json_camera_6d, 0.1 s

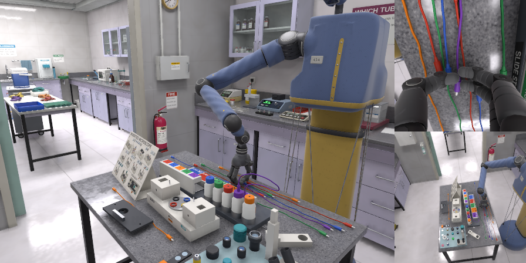R 236 283 1497, 0 96 27, -88 13 -46, 0, tips 0 -13 159, 15 5 159, -15 10 160. Base. Camera 690, -1 -96 -27
{"arm": {"position": [0.236, 0.283, 1.497], "rotation": [0.476, 0.236, -0.847, -0.879, 0.132, -0.458], "gripper": 0.000, "thumb": [0.000, -0.013, 0.159], "index": [0.015, 0.005, 0.159], "middle": [-0.015, 0.010, 0.160]}, "base": [0.000, 0.000, 0.000]}

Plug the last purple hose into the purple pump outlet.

{"arm": {"position": [0.239, 0.279, 1.519], "rotation": [0.478, 0.237, -0.846, -0.879, 0.135, -0.458], "gripper": 0.000, "thumb": [0.000, -0.005, 0.154], "index": [0.015, 0.001, 0.156], "middle": [-0.015, 0.003, 0.156]}, "base": [0.000, 0.000, 0.000]}
